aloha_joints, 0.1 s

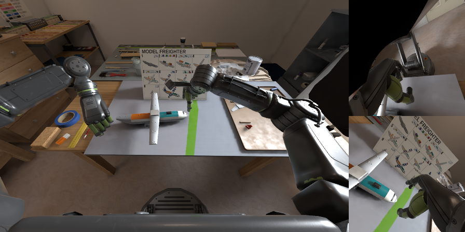R joints 77 29 -71 107 48 -90 64, 516 -63 146, 0 0 -100, 99 11 0, 74, tips 15 6 124, 24 99 126, 6 91 125, -10 40 65, -21 39 59. L joints 86 59 -81 97 124 -110 -108, 363 286 150, -1 1 -100, 90 43 0, 24, tips 15 -18 110, 17 -70 107, 6 -44 74, -10 -41 65, -22 -39 59. Torso joints 278. Base. Head 0 49. Camera 100 1 535, 65 0 -76, 0 -100 0
[1.502, 1.023, -1.418, 1.693, 2.157, -1.928, -1.886, 0.25, 0.015, -0.018, 0.110, 0.017, -0.070, 0.107, 0.006, -0.044, 0.074, -0.010, -0.041, 0.065, -0.022, -0.039, 0.059, 1.346, 0.512, -1.246, 1.870, 0.844, -1.566, 1.123, 0.77, 0.015, 0.006, 0.124, 0.024, 0.099, 0.126, 0.006, 0.091, 0.125, -0.010, 0.040, 0.065, -0.021, 0.039, 0.059, 0.278, 0.000, 0.000, 0.000, -0.001, 0.860]

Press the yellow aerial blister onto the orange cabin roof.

[1.502, 1.023, -1.418, 1.692, 2.157, -1.929, -1.886, 0.26, 0.016, -0.019, 0.106, 0.016, -0.073, 0.108, 0.007, -0.044, 0.075, -0.010, -0.040, 0.066, -0.021, -0.039, 0.060, 1.347, 0.511, -1.245, 1.867, 0.846, -1.568, 1.122, 0.70, 0.015, 0.011, 0.124, 0.024, 0.104, 0.124, 0.006, 0.086, 0.125, -0.010, 0.040, 0.066, -0.021, 0.039, 0.059, 0.278, 0.000, 0.000, 0.000, -0.001, 0.860]
